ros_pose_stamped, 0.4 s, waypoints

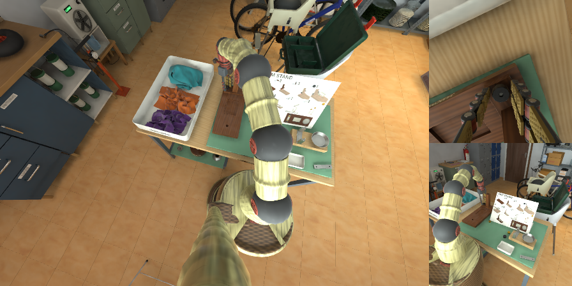R 773 181 883, -2 -14 -99, 85 -53 6, 39. Base. Camera 37 200 1678, 35 3 -93, 9 -100 0
pose: {position: {x: 0.7730, y: 0.1814, z: 0.8826}, orientation: {x: 0.873, y: 0.484, z: -0.040, w: 0.056}}
gripper: {position: 0.0389}
base: {forward: 0.0000, left: 0.0000, turn_left: 0.000}

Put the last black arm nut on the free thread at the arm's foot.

pose: {position: {x: 0.7707, y: 0.1971, z: 0.9173}, orientation: {x: 0.873, y: 0.483, z: -0.034, w: 0.060}}
base: {forward: 0.0001, left: 0.0000, turn_left: 0.000}
